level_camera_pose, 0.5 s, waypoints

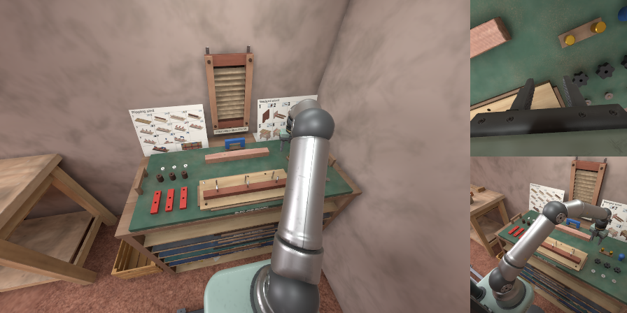R 288 574 660, 0 100 -1, 99 0 -12, 47. Base. Camera 718, 0 69 72, 100 0 0
R572643415500600499599500488047 B500500500

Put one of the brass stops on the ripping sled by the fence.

R586650427500600500598500518047
